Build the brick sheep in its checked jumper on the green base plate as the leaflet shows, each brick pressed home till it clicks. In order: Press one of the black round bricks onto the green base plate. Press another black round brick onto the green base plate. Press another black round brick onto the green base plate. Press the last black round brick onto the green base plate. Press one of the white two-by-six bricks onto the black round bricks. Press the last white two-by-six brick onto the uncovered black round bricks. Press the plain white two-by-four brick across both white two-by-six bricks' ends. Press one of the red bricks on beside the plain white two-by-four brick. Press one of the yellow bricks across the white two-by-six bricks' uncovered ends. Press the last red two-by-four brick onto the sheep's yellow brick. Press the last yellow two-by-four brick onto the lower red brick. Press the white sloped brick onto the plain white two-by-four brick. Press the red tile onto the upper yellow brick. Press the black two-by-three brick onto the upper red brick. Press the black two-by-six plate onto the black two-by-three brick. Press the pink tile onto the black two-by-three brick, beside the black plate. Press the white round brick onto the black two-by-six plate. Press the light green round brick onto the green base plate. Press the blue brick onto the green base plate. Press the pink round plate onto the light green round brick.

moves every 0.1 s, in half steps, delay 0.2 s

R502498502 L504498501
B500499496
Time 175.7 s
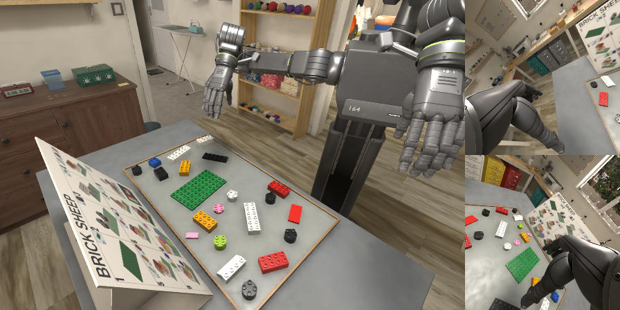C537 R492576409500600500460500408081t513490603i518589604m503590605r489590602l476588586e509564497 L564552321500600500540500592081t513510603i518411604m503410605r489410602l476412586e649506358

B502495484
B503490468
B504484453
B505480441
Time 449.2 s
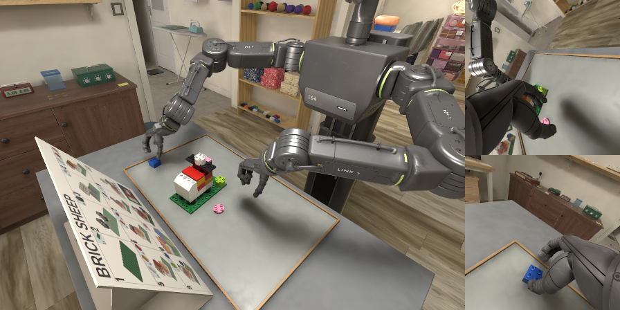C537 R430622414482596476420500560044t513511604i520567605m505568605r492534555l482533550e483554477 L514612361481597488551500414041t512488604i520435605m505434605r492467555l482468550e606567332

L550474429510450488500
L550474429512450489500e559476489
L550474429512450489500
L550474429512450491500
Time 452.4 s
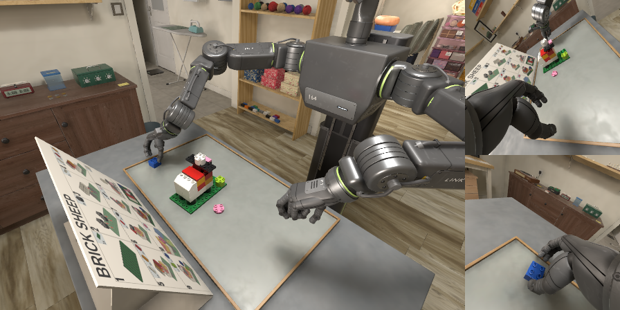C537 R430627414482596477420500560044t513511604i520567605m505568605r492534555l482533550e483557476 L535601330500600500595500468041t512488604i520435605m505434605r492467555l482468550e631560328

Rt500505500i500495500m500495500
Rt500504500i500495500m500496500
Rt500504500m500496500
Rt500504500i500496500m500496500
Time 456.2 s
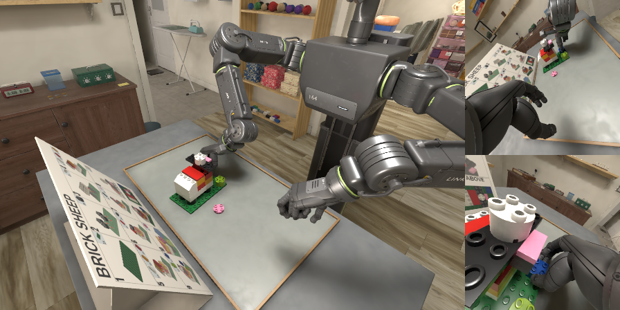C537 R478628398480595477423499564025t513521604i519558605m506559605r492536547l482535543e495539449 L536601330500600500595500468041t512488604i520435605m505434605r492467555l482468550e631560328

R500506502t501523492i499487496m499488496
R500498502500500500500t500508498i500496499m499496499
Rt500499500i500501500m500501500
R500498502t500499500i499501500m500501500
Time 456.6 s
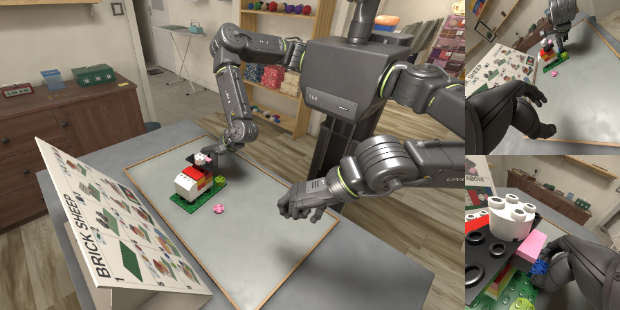C537 R478628398480595478423499564027t513519604i520559605m506559605r492536547l482535543e495539449 L535601330500600500595500468041t512488604i520435605m505434605r492467555l482468550e630560328

Rt500499500i499502500m500502500
R503496503t500498500i500502500m500502500
R501486504t500494500i500505500m500505500r500500501l500499501
R501474504t500494500i500505500m500506500r500499504
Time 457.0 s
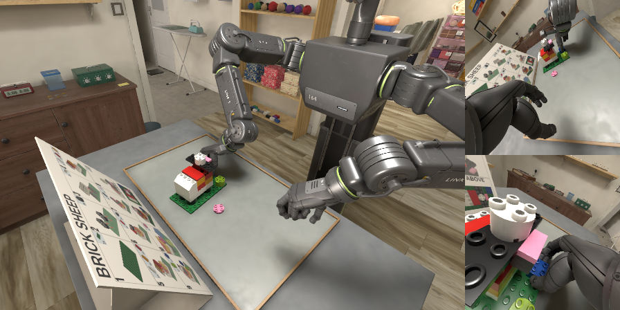C537 R478628398480595478423499564031t513518604i519561605m506562605r492536547l482535543e495539449 L535601330500600500595500468041t512488604i520435605m505434605r492467555l482468550e631560328

R500464502t500496500i500503500m500503500r500499503l500498504e503478505
R500464502t500499500r500499506l500499503e505476505
R500472502m499499500
Rl500500501
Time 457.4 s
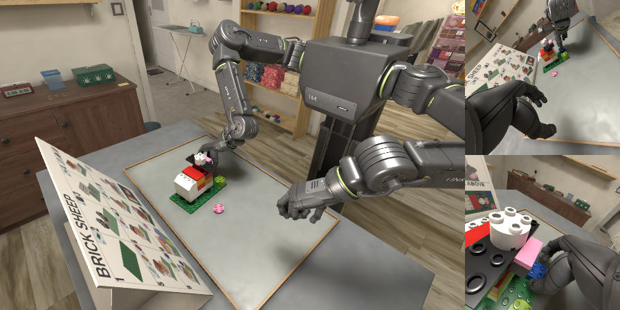C537 R478624398480595477423499564041t513512604i520566605m506566605r492534551l482533546e495536450 L535601330500600500595500468041t512488604i520435605m505434605r492467555l482468550e631560328

Rl500500501
Rr500500501l500500501
Rl501500501
Rl501500501
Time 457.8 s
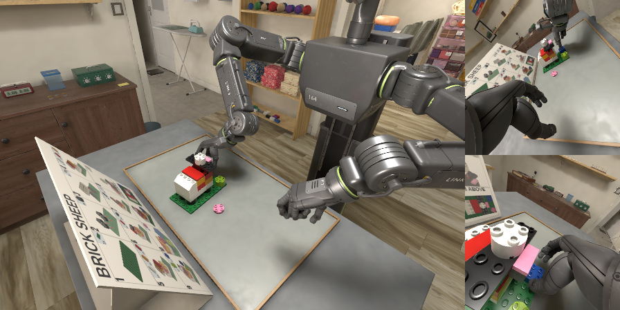C537 R478622398480595478423499564041t513513604i520566605m505566605r492534555l482533548e495534451 L535601330500600500595500468041t512488604i520435605m505434605r492467555l482468550e631560328

Rl500500501
Rt500498501i500504501m500496499l500500501
Rt500491501i498511501m499483490l500500501
Rt500483500i496518499m499473473l500500502
Rt500481499i495518498m500478465l500500501
Rt500485498i495512498m501488472
Rm501499486
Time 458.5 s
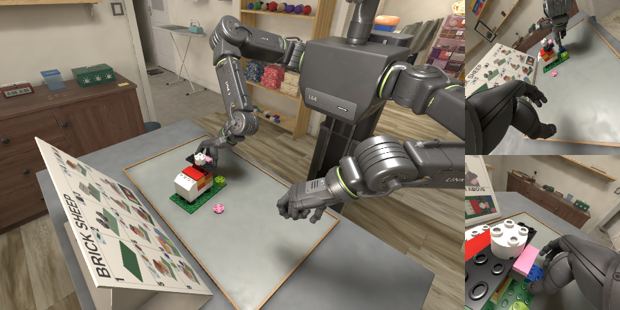C537 R478622398480595478423499564048t513500605i517580606m504542586r492534555l482533550e495534451 L535601330500600500595500468041t512488604i520435605m505434605r492467555l482468550e631560328

Rm501499493
Rm500500496
R501496504
R501482504
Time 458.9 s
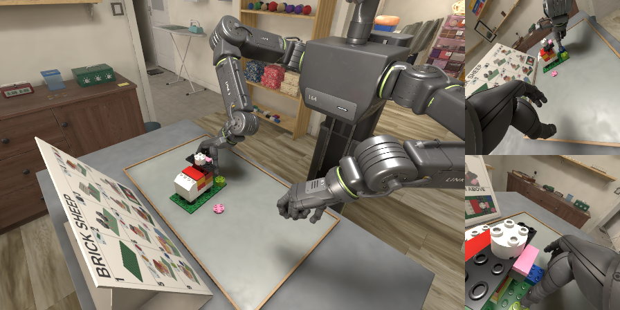C537 R478622398480595478423499564060t513489603i513588604m505537564r492534555l482533550e495534451 L535601330500600500595500468041t512488604i520435605m505434605r492467555l482468550e631560328

R500462502500498500500t500503501i500497501e507472505
R502436500502490498500t500508501i500492499e517444511
R505414493503480497500t500510498i500488493e528422514
R511398475505468497500t500511493i500488489e532420515
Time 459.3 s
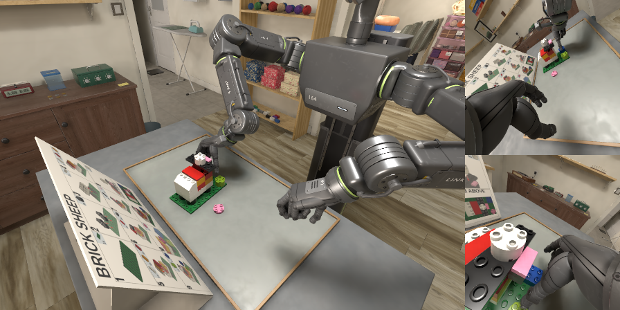C537 R478619398480595477423499564058t513491604i513586605m505537562r492534555l482533550e496531452 L535601330500600500595500468041t512488604i520435605m505434605r492467555l482468550e631560328

R518394451507460494500t500512488i500490488e533432509
R526410423509456494500t500510489i500497494
R533434398509454494500t500504494i500498497
R540468385509452496500t500502499
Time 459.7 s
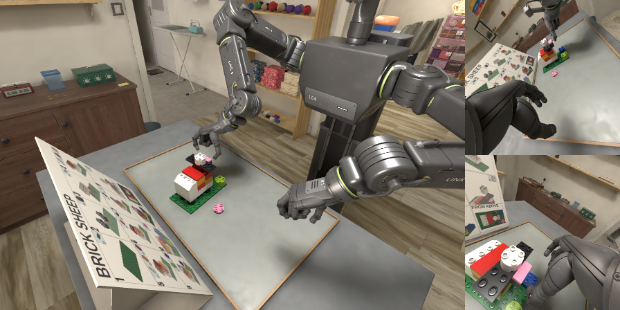C537 R479604393486596477414499550034t513507596i513569593m505537562r492534555l482533550e501519453 L536601330500600500595500468041t512488604i520435605m505434605r492467555l482468550e631560328

R542494376509452496500t500506500i501492498m500500498r500500499l501500499
R542524378510452498500t500502499i500501500m501500500r500499500l501500500
R538550387510452498500t501507497i501493498m500500499r500500499l500500499
R529580411508452498500t500498498i499503500m500500501r500500501l500500501
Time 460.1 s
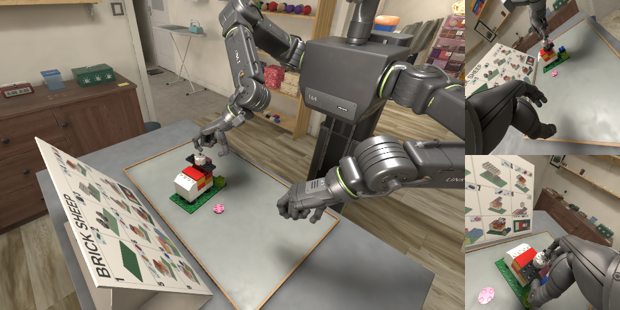C537 R486599375494598480404499527026t513512592i513565591m505537561r492534555l482533549e505523444 L535601330500600500595500468041t512488604i520435605m505434605r492467555l482468550e631560328

R519604438508454498500e492598457
R508614470508456498500e473606481
R500614492506460499500e462608502
R497596505504470499500e462596515
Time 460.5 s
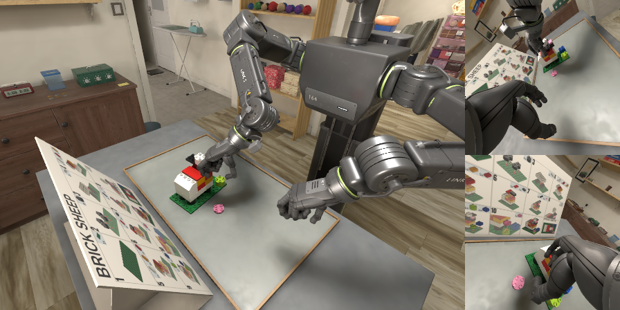C537 R490611361499599485400500502028t513512590i513567591m505537562r492534556l482533550e506536436 L536601330500600500595500468041t512488604i520435605m505434605r492467555l482468550e631560328

R494574510502480502500e471580515
R498546509e482552512
hold
R501508504500498500500
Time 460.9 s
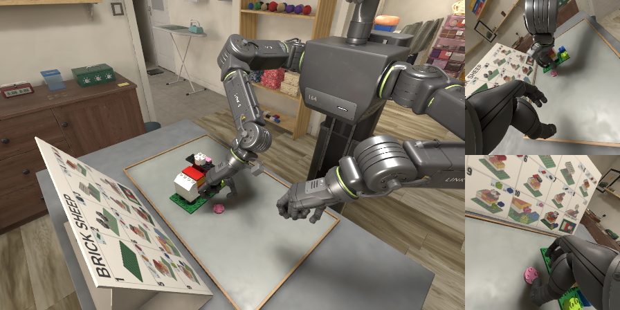C537 R490625361502599488401500486029t513511590i513568591m505537562r492534556l482533550e501548438 L535601330500600500595500468041t512488604i520435605m505434605r492467555l482468550e631560328

hold
hold
hold
hold
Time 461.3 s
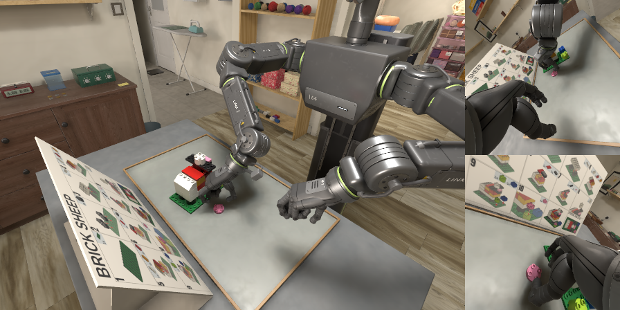C537 R490627361502599489401500485029t513511590i513568591m505537562r492534556l482533550e501550438 L535601330500600500595500468041t512488604i520435605m505434605r492467555l482468550e631560328

hold
R499500504
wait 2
R501506504
R501514504500498500500
R502524502
R502530502498498500500
R502534502498498500500
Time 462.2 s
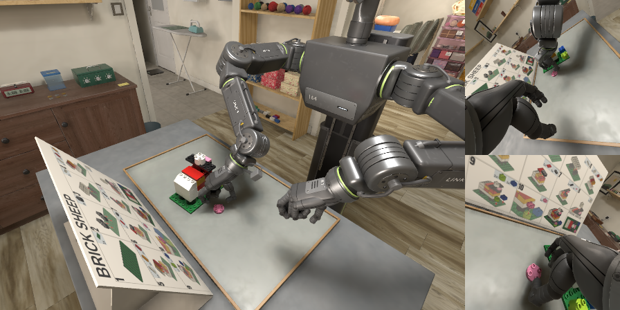C537 R490628361502599489401500484029t513511590i513568591m505537562r492534556l482533550e500551438 L535601330500600500595500468041t512488604i520435605m505434605r492467555l482468550e631560328

R503532503t500502500i500497500
R501526504t501505500i501495500e500530498
R501520504
Ri501495500
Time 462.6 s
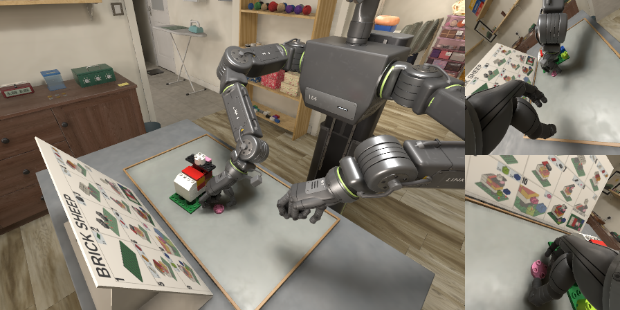C537 R490634361502599488401500483027t513512590i513566591m505537562r492534556l482533550e501554437 L535601330500600500595500468041t512488604i520435605m505434605r492467555l482468550e631560328

Rt500502500i500495500
Ri500495500
Rt500502500i500495500
Rt500503500i501495500
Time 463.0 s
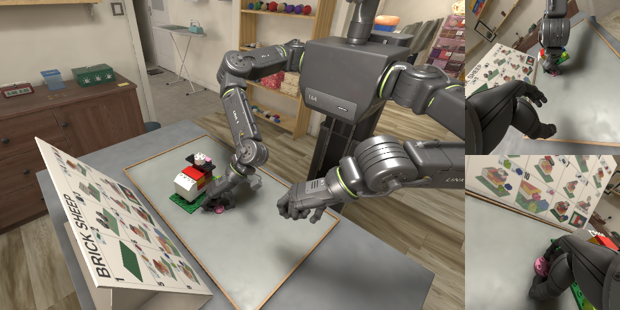C537 R490636361502599488401500483020t514516590i514560591m505537562r492534556l482533550e500556437 L536601330500600500595500468041t512488604i520435605m505434605r492467555l482468550e631560328

Rt499500500i500499499r500500499
Rt500503499i501497498m500500498r500500498l500500498
Rt500504499i501496498m500500497r500500497
Rt500505499i501494498
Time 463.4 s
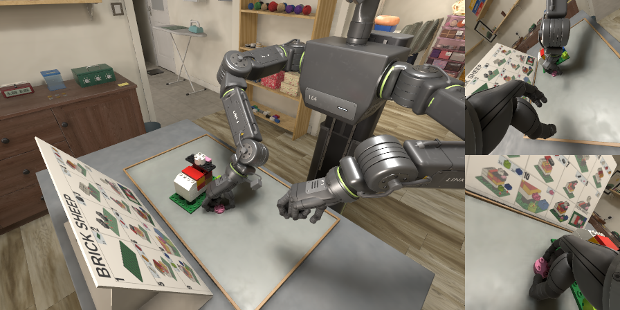C537 R490636361502599488401500483018t514517590i514558591m505537562r492534555l482533550e500556438 L536601330500600500595500468041t512488604i520435605m505434605r492467555l482468550e631560328

R502496502t500505499m500500497r500500498l501500498
R508480500r500500498
R516462498500504500500i501493498m500500497r499500498l500500498
R528450508500518500500
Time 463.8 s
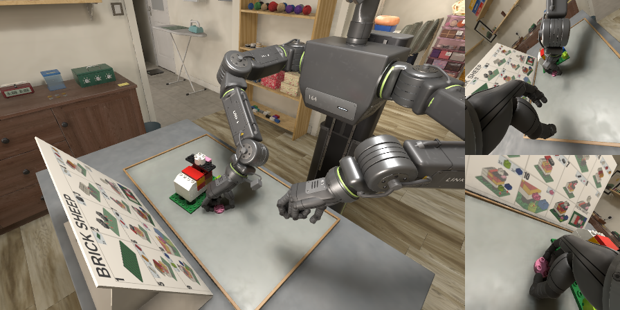C537 R490635361502599488401500483016t514518591i514558591m505537559r492534552l483533547e500556437 L536601330500600500595500468041t512488604i520435605m505434605r492467555l482468550e631560328

R539450520500534500500m500500497r500500498l500500498e513470487
R547460535500544500500t500503499i500495499r500500498e520460481
R547472547500550500500t500503498m500500498l500501498e527452475
R543480556500552500500t500504498i501494498m500501498r500501498e530446477
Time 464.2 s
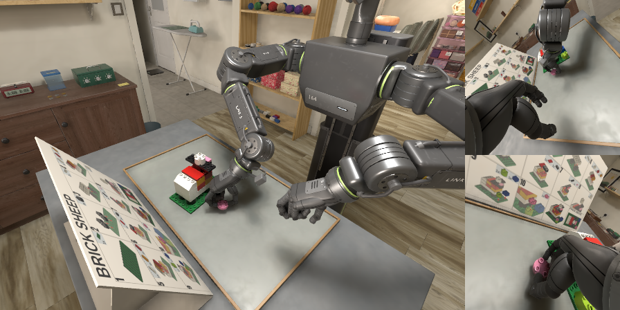C537 R494629362501599488400500493016t514518591i514558592m505537555r492534550l482533545e502551436 L535601330500600500595500468041t512488604i520435605m505434605r492467555l482468550e631560328

R535484566500554500500e525452482
R520486571500554500500l500501499e519452492
R504486575500554500500r500501499e514456497
R485488571500554500500e509462502
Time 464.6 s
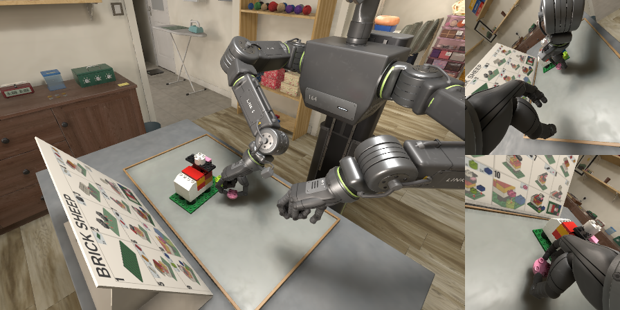C537 R501626370498599488402500521017t514519591i514558592m505538553r492535548l482534544e505543434 L536601330500600500595500468041t512488604i520435605m505434605r492467555l482468550e631560328

R470490568502554500500e504468507
R457494563502552500500e496480511
R449500556502548500500e494488512
R448510542500534500500e495496507
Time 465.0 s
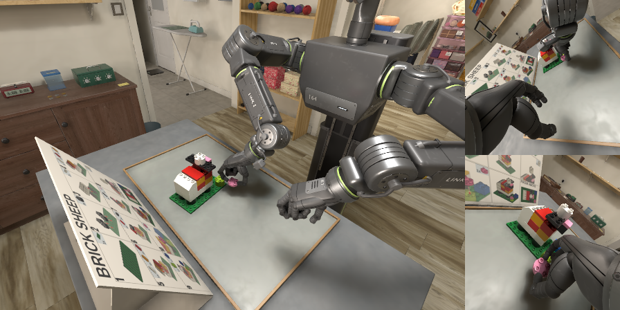C537 R499624381494599489412500547017t514519591i514558592m505538553r492535547l482535543e506537435 L536601330500600500595500468041t512488604i520435605m505434605r492467555l482468550e631560328

R453518529t500502498i500495498r499501500e497504503
R469516515t500501499i500497499m500500501r500500501l500500501
Rm500499502r500500502l501499502
R495502505m500499503r500499502
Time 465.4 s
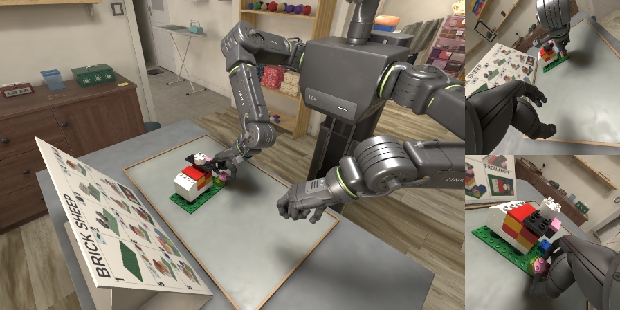C537 R491626387493599490422500562017t514518591i514558592m505538553r491536547l482535543e505537436 L535601330500600500595500468041t512488604i520435605m505434605r492467555l482468550e631560328

hold
hold
R499500504500496500500
R501500504500494500500
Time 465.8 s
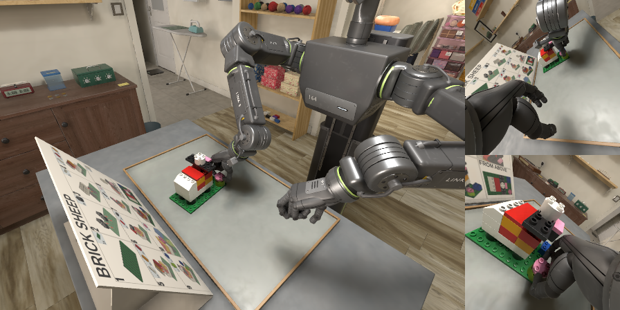C537 R489626387492599490422500563016t514518591i514558592m505537556r492535550l482534545e505537436 L536601330500600500595500468041t512488604i520435605m505434605r492467555l482468550e631560328

R501502504500494500500
R501504504
R501506504
R501506504
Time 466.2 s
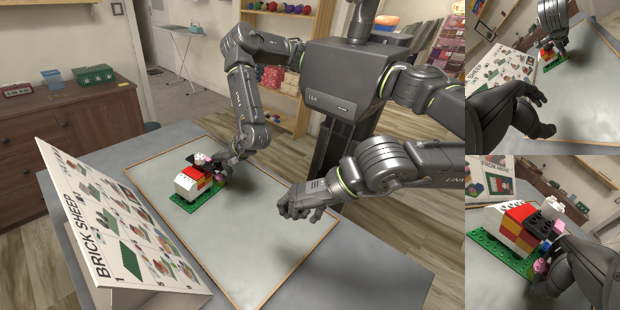C537 R489627388493599490420500560016t514518591i514558592m505537556r492535550l482534545e505537437 L535601330500600500595500468041t512488604i520435605m505434605r492467555l482468550e631560328

hold
R500502502
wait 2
Rt500502499i501496499r500500501l500500501
Ri501495498
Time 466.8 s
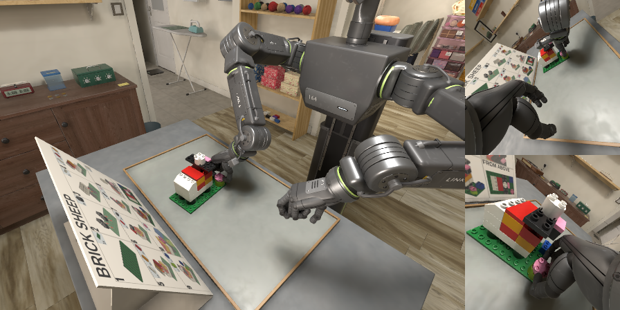C537 R489628388493599490420500560016t514519591i514558592m505537556r492535550l482534546e505537436 L536601330500600500595500468041t512488604i520435605m505434605r492467555l482468550e631560328

Ri501496499r500501500l500500499
R499500504t500501500i500499500r500500499l500500499
R499498504t500499500i500501500
Rt500498500
Rt500497500i500502500
R500496502t499497500i499503500
R502494502t499495500i499507500m500500501r500500501l500500501
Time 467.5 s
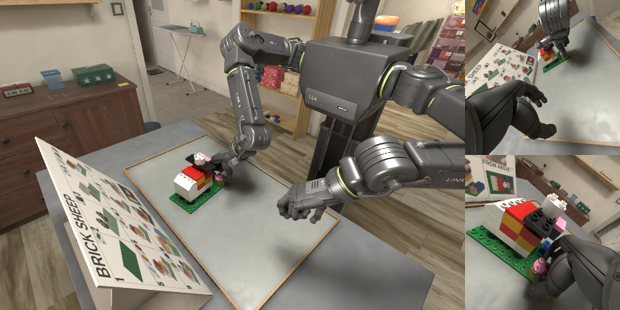C537 R489628388493599490420500560019t514517591i514559592m505537556r492535549l482534545e505537437 L535601330500600500595500468041t512488604i520435605m505434605r492467555l482468550e631560328

R504484501i499507500m500500504r500499504l500500502
R506474499502500500500m500500505l500500503
R520472487505500497500r500499504
R532480478509500494500m500500502r500500502
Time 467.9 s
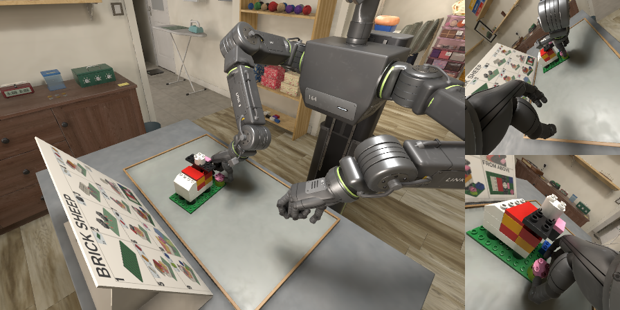C537 R489626388493599490420500560027t513512591i513566592m505537559r492534552l482534546e505536437 L535601330500600500595500468041t512488604i520435605m505434605r492467555l482468550e631560328

R536498476508500492500m500500501r500500502l500500501e524512470
R527516482m500500501l500500501e519520473
R516524490e510526479
R506528499l501499502e501530487
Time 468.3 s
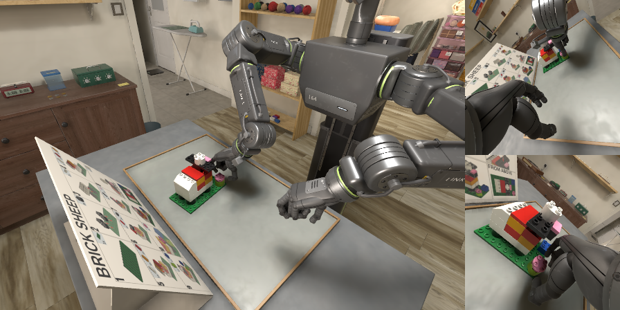C537 R494624384496600495420500560028t513512591i513567592m505537562r492534555l482534548e508537433 L536601330500600500595500468041t512488604i520435605m505434605r492467555l482468550e631560328

R502526502e498528492
R500524502l500499501e499524494
R502522502i500500501e499522494
R500522502e497522497
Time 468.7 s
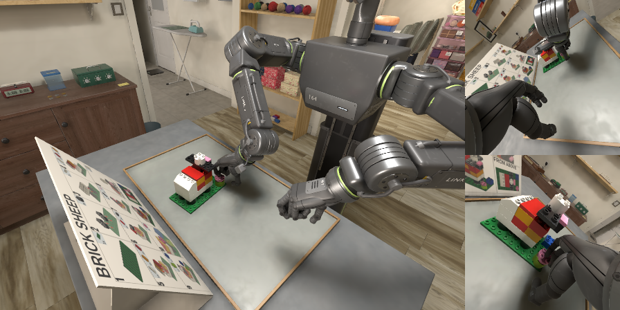C537 R495627384496600495420500560027t513512591i513567591m505537562r492534555l482533550e508540432 L536601330500600500595500468041t512488604i520435605m505434605r492467555l482468550e631560328

hold
R500516502
R502506502i499500504
R502494502i499500505
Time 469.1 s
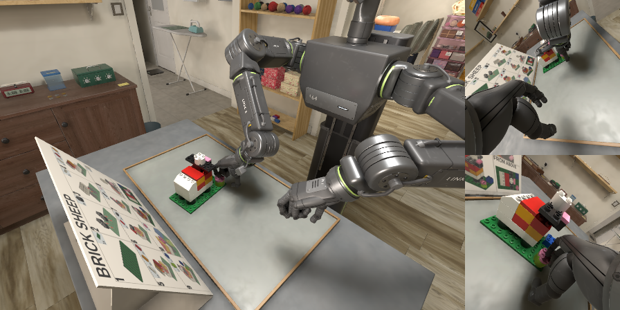C537 R495629384495600495420499561027t513512591i513567588m505537562r492534555l482533550e508541432 L536601330500600500595500468041t512488604i520435605m505434605r492467555l482468550e630560328

R502478502
R502466502
R501462504500500498500i500500502
R501462504i500500499
